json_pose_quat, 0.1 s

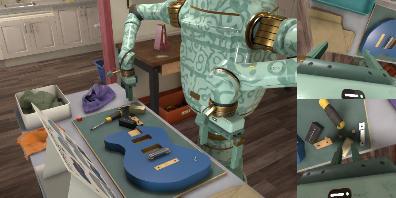R 258 -380 105, 0 1 -100, -15 -99 -1, 27. L 353 351 264, 0 -1 -100, -1 -100 1, 110. Base. Camera 818 800 733, -44 -78 -44, -86 51 -3
{"right": {"position": [0.258, -0.380, 0.105], "rotation": [0.006, -0.997, 0.077, -0.001], "gripper": 0.027}, "left": {"position": [0.353, 0.351, 0.264], "rotation": [0.004, 1.000, -0.005, 0.000], "gripper": 0.110}, "base": [0.000, 0.000, 0.000]}

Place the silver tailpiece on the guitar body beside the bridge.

{"right": {"position": [0.250, -0.424, 0.100], "rotation": [0.002, -0.997, 0.083, -0.005]}, "left": {"position": [0.354, 0.352, 0.264]}}
